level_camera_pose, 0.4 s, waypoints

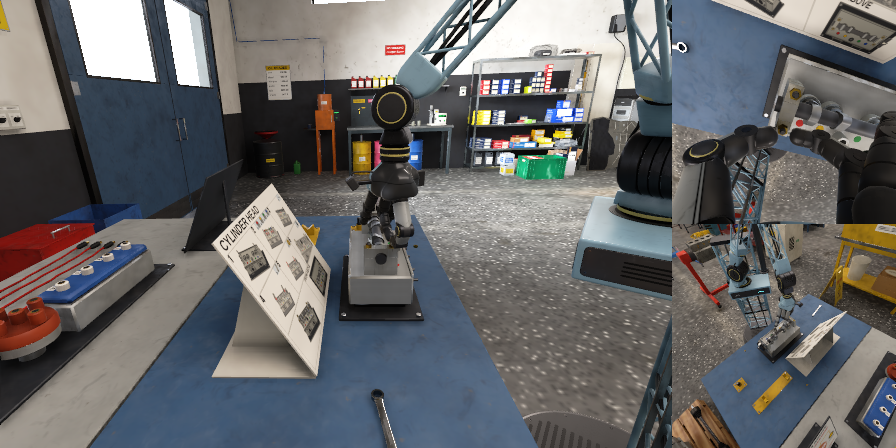R 113 289 698, 0 100 1, -20 -1 98, 13, tips 0 -20 158, 30 123 159, 0 17 161, -30 119 162. Base. Camera 465, -1 33 94, 100 3 0
R528572425500600501480499598013t500500500i500500500m500500500r500500500 B500500500

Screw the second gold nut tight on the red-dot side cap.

R528572424500600500416500555014t500499501i500502498r500504496
